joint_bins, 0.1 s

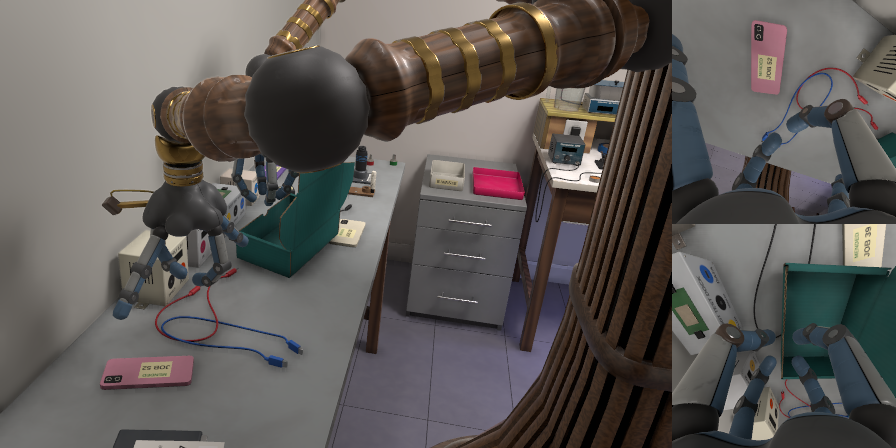R joints 35 102 -130 99 97 -51 -62, 679 -245 937, 0 -4 -100, -47 88 -3, 42, tips 0 -31 179, 31 0 179, 0 31 179, -31 0 179. L joints 44 81 -105 98 79 -77 -143, 684 206 953, 0 0 -100, 94 -34 0, 17, tips 0 19 163, 146 0 157, 0 -18 163, -144 0 160. Torso joints 441. Base. Camera 330 1024 1465, 13 -90 -42, -99 -16 5

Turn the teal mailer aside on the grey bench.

128 128 128 128 128 128 128 55 128 128 128 128 128 128 128 128 128 128 128 128 128 128 128 128 128 128 128 23 128 128 128 128 128 128 128 128 128 128 128 128 128 128 128 128
